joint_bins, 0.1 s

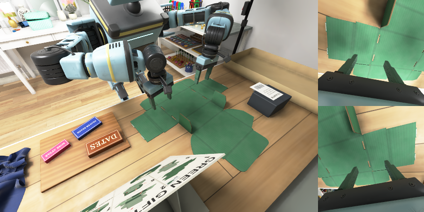R joints 133 38 -95 101 -80 82 -115, 527 -141 78, 1 14 -99, -3 -99 -14, 77. L joints 136 35 -100 100 -78 79 -118, 530 128 77, 0 -13 -99, -2 -99 13, 77. Torso joints 293. Base. Camera 888 -439 503, -57 44 -69, 63 77 -2

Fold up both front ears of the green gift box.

127 132 126 142 124 128 140 204 128 131 126 142 123 128 139 204 128 128 128 128
